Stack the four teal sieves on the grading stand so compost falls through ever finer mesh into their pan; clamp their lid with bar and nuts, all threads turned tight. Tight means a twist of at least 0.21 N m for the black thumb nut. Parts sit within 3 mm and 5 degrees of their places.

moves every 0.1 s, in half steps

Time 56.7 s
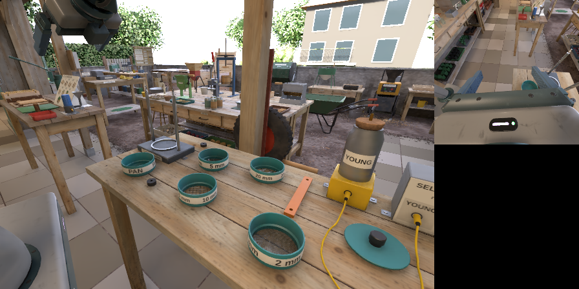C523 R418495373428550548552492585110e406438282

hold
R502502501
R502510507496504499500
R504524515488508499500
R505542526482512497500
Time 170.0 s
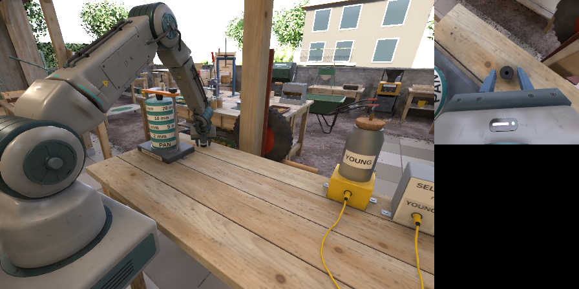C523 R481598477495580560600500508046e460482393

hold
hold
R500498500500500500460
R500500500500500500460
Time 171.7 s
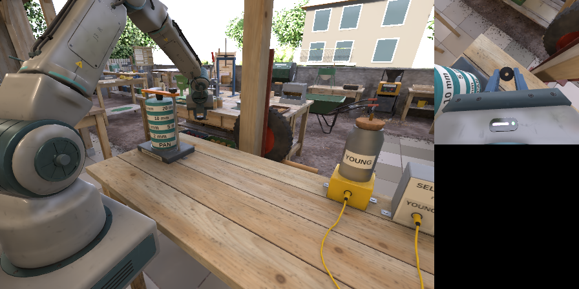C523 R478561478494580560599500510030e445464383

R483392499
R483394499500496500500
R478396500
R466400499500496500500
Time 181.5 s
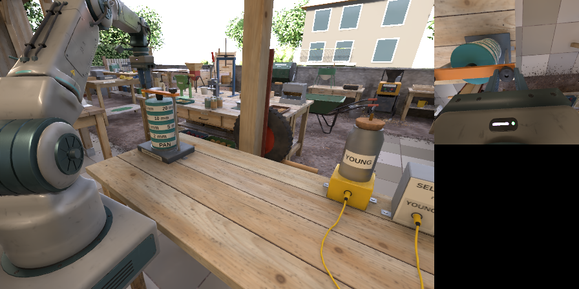C523 R420530480500600501428500569030e421471392

R501498494500616500500
R499498496499616498500
R499496496500616500500
R499496496500616500500
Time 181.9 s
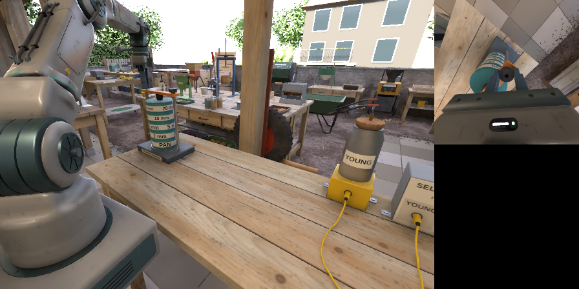C523 R420530480500600501493499600030e417471392

R499496496500614500500e473504503
R499496496500614500500
R501496497500616500500
R501496497500616500500
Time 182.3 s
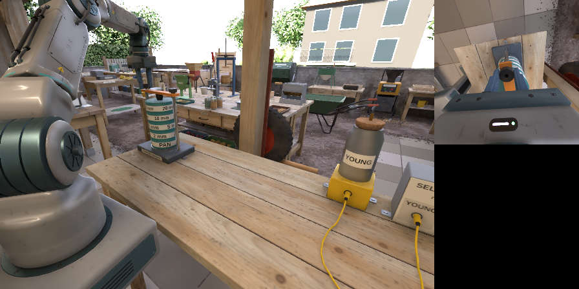C523 R420530480500600500576500565030e413472392

R499496498500616500500
R499496498500608500500
R499496498500570500500
hold
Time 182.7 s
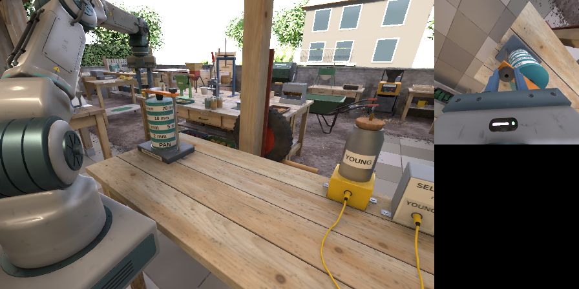C523 R420530480500600500599500510030e410474393

R499496498500504500500
hold
R501496497500492500510
R501496497500454500507
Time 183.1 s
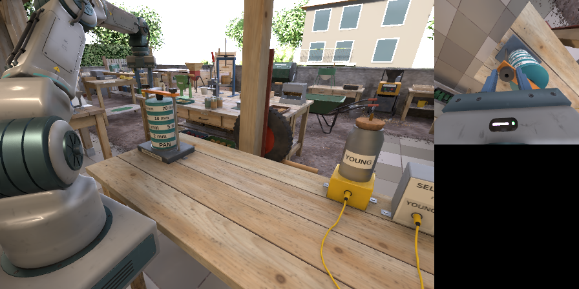C523 R420529480500600500599500514041e410473393

R501498497500412500500
R503500501500390500500
R500502500498386501500
R500500500500384500500
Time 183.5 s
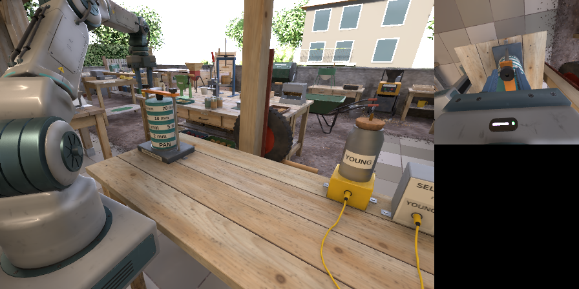C523 R420529480500600500561500580037e413472392

R500500500500384500500
R502498499500386500500
R502500499498386501500
R500500500498384501500
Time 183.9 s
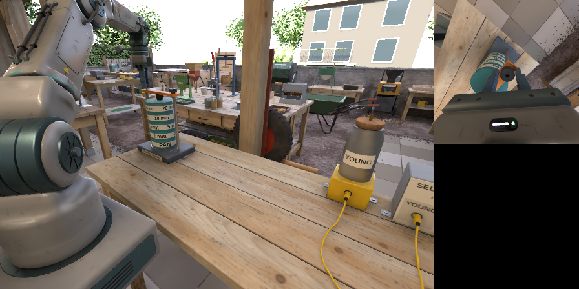C523 R420529480500600500482500598037e417471392

R500500500500384500500
R500500500500384500500
R502500499500386500500
R502500499498386501500
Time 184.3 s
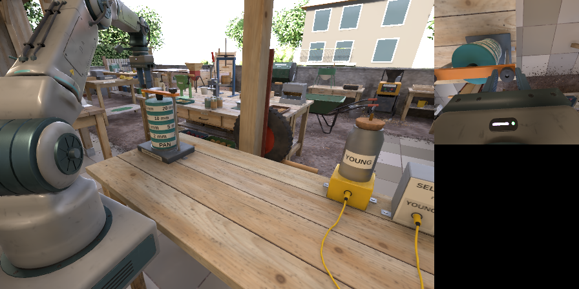C523 R420529480500600500421500561037e421471392

R502500499498384501500
R500500500501384502500
R500500500501384502500
R502500499500386500500
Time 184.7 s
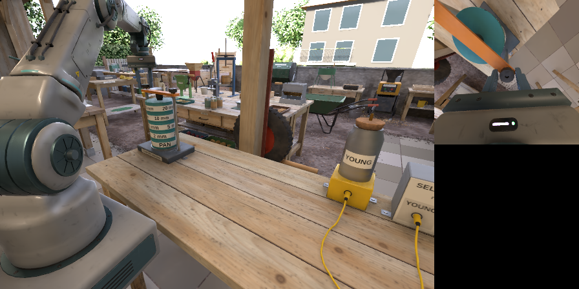C523 R420529480500600500404500472037e425470392

R500500500500386500500
R500500500500384500500
R502500499500384500500
R502500499500386500500
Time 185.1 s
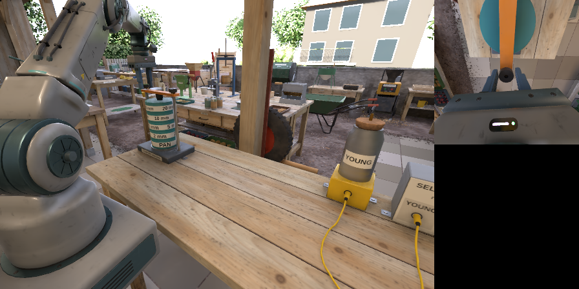C523 R420529480500600500447500415037e429471392

R502500499500386500500
R500500500498384501500
R500500500498384501500
R500500500501384502500
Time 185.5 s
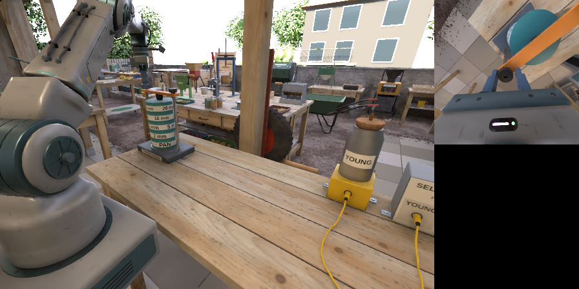C523 R420529480500600499537499407037e432472393

R500498500501386502500
R502498499500386500500
R501502502500400500462
R500502500500476500500
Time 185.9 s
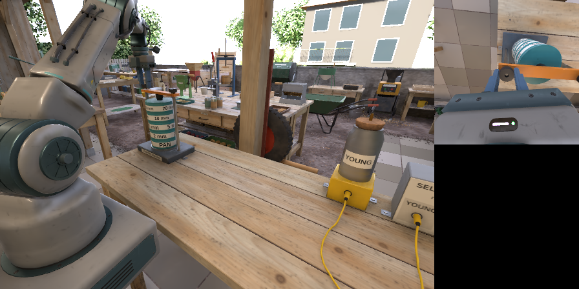C523 R419529480500600500589500455031e435473394

R505500497500562500500
R503500498499608498500
R503500498499618498500
R503500498500620500500
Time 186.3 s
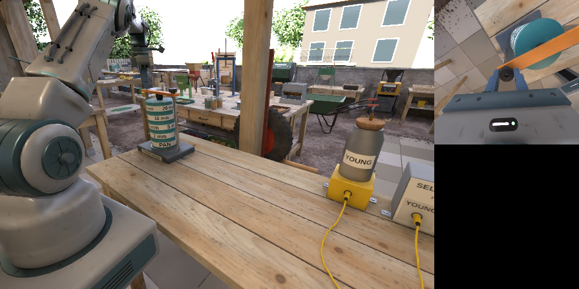C523 R419529480500600500547500412031e433472393

R503500498499620498500
R502500496499618498500
R502500496499618498500
R502500496499618498500
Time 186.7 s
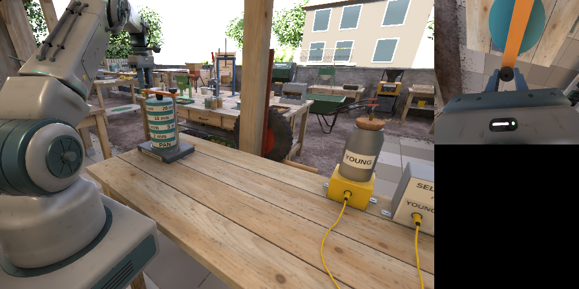C523 R419529480499600500465500406031e430471393

R504500495499620498500e474496498
R504498495499620498500
R504498495499618498500
R502498496497618499500
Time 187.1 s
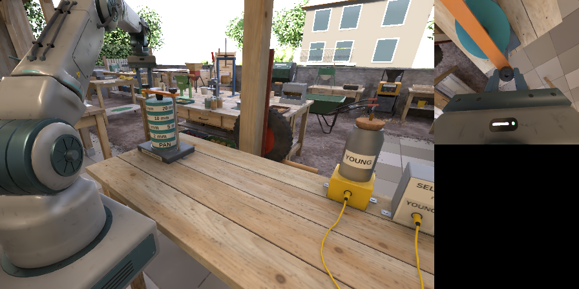C523 R420529480500600501404500473031e425471392

R502498496497618499500
R502498496499620498500
R502498496499620498500
R501498494499618498500
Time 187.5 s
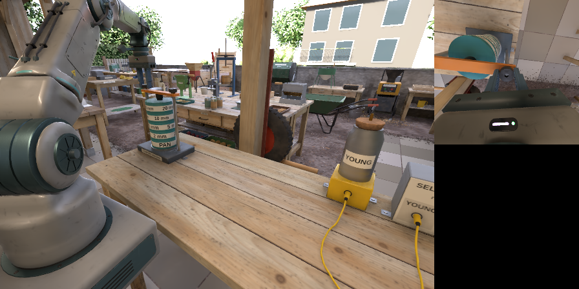C523 R420530480500600500416499554031e422471392

R501498494499618498500
R501498494500618500500
R499498496499618498500
R499498496499618498500
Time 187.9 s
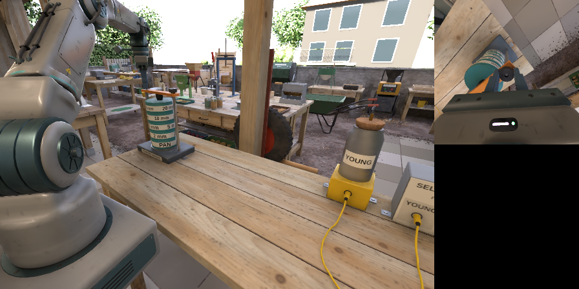C523 R420530480500600501483499599031e418471392

R499498496500620500500
R499498496500620500500
R501498497499618498500
R501498497500618500500
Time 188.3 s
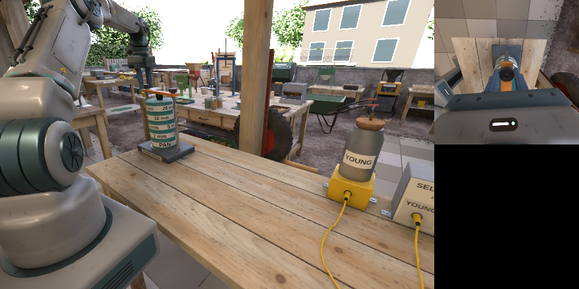C523 R420530480500600500554500584031e414472392

R501498497500618500500
R499498498500616500500
R499498498499608498500
R499498498500570500500
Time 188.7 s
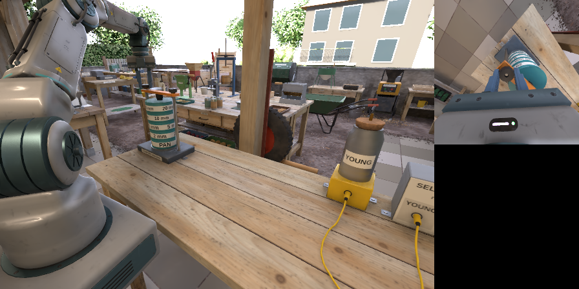C523 R420530480500600500599500511031e411473393

R499498498500528500500
hold
hold
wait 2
R501498497500454500510
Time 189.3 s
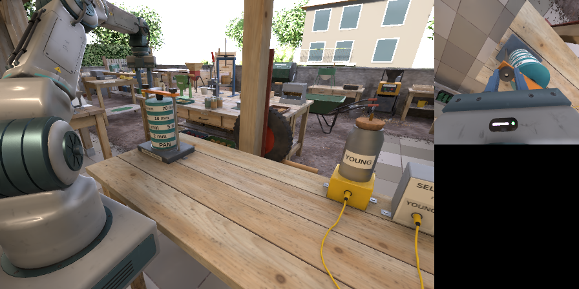C523 R420530480500600500600500508031e410474393

R501498497500406500507
R501498497500384500500
R503500501500384500500e512496500
R501500502500384500500
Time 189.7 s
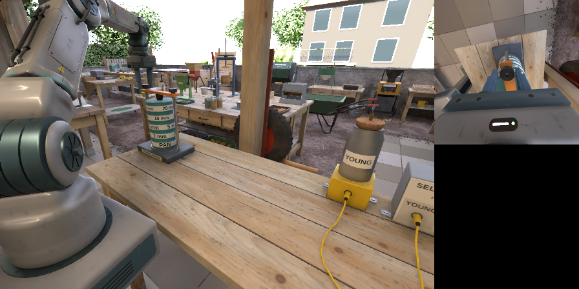C523 R420529480500600500562499578038e413472392

R500500500500384500500
R502498499498384501500
R502498499498386501500
R501500502500386500500
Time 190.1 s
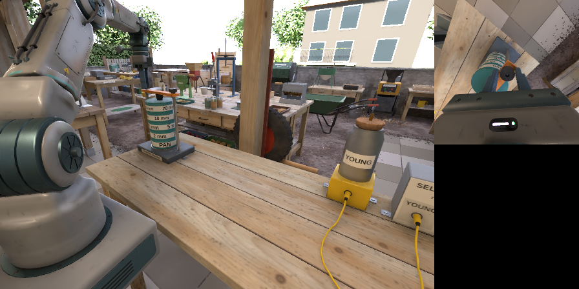C523 R420529480500600500484500599038e417471392

R500500500501384502500
R501500497500384500500
R502500499500384500500
R500500500498384501500
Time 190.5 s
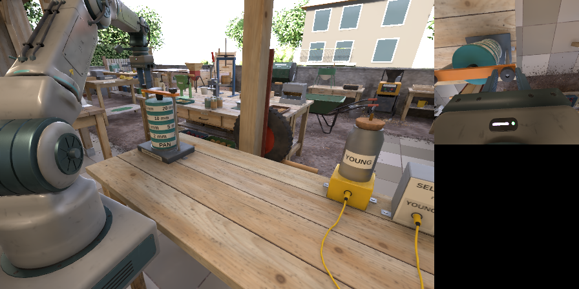C523 R420529480500600500416500554038e420470392

R500500500498384501500
R500500500500384500500
R500500500500384500500
R502500499500384500500
